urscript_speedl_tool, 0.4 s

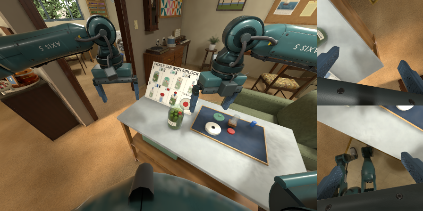R 173 246 267, 0 100 0, 99 0 11, 110. L -142 245 320, 0 100 0, -99 0 -11, 110. Base. Camera 1369, 0 67 75, 100 0 0

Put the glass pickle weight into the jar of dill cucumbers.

speedl(in_tool([0.000, 0.000, 0.000, 0.00, 0.00, 0.00]), a=5) # right
rq_move(0) # right
speedl(in_tool([0.000, 0.000, 0.000, 0.00, 0.00, 0.00]), a=5) # left
rq_move(0) # left
set_base([0.007, -0.055, 0.158])
